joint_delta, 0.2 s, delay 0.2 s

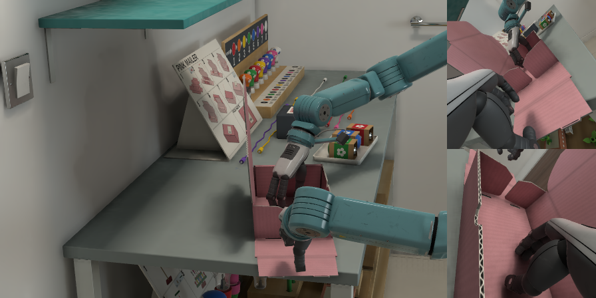R joints 61 24 -74 85 59 -50 -2, 512 -23 17, 1 0 -100, 52 85 0, 37, tips 14 21 124, 21 73 125, 4 73 125. L joints 20 38 -7 88 90 -73 -70, 471 268 37, 14 -29 -95, -34 88 -32, 30, tips 16 -15 108, 16 -78 108, 6 -44 74. Torso joints 322. Base. Camera 331 1531 653, 20 -93 -30, -98 -20 -3

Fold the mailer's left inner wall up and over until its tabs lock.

R493495495485498508491503t498502500i500509501m500500500 L503448491409518518410499t501499499i500500499 B500500500
